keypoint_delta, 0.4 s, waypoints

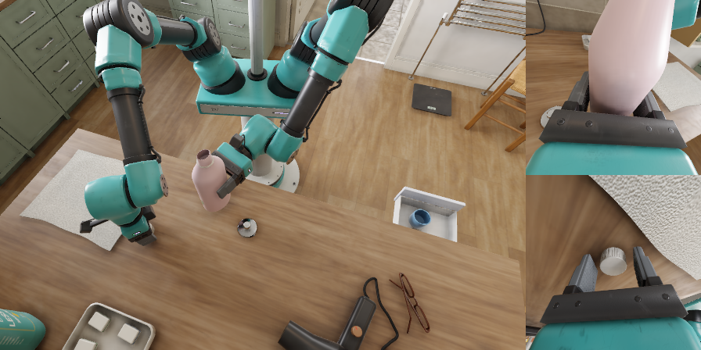R -316 712 263, 0 100 0, -47 0 88, 58. L -128 609 343, -64 11 -76, -77 -1 64, 62. Camera 913, 0 86 52, 100 0 0

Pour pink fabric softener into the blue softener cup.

R493437515498495482498505481 L561473517514498484505502502
